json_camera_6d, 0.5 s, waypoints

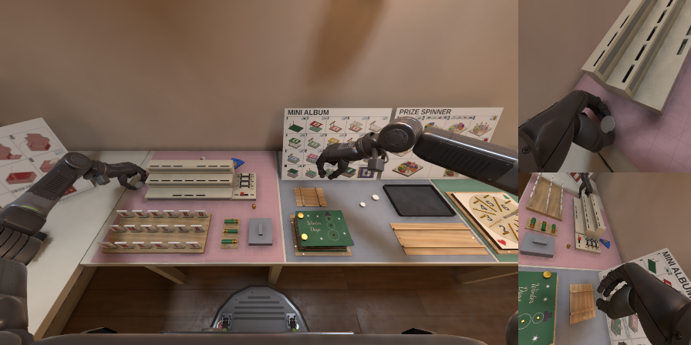R 224 7 568, 0 66 75, -82 -43 38, 8, tips 15 35 124, 24 59 125, 6 59 125, -10 40 66, -22 39 59. L -518 49 741, 0 66 75, -50 65 -58, 28, tips 15 -25 124, 24 -67 125, 6 -67 125, -10 -40 64, -21 -39 57. Base. Head 0 47. Camera 603, 0 -66 -75
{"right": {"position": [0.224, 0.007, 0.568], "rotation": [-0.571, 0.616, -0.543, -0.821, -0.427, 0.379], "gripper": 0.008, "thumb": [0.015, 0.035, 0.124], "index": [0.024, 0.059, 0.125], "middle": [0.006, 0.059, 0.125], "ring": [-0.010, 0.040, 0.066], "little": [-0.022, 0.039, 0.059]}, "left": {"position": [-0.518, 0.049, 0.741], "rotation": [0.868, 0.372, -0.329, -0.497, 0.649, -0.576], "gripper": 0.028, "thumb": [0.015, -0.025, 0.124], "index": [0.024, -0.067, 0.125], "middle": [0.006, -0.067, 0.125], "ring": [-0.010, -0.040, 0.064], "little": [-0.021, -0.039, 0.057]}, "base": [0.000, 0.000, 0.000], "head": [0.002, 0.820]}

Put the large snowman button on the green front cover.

{"right": {"position": [0.224, 0.007, 0.568], "rotation": [-0.571, 0.616, -0.543, -0.821, -0.427, 0.379], "gripper": 0.008, "thumb": [0.015, 0.035, 0.124], "index": [0.024, 0.058, 0.126], "middle": [0.006, 0.059, 0.125], "ring": [-0.010, 0.040, 0.066], "little": [-0.021, 0.039, 0.059]}, "left": {"position": [-0.518, 0.000, 0.688], "rotation": [0.868, 0.372, -0.329, -0.496, 0.651, -0.575], "gripper": 0.013, "thumb": [0.016, -0.038, 0.121], "index": [0.023, -0.060, 0.123], "middle": [0.006, -0.060, 0.123], "ring": [-0.010, -0.040, 0.058], "little": [-0.021, -0.040, 0.053]}, "base": [0.000, 0.000, 0.000], "head": [0.001, 0.819]}
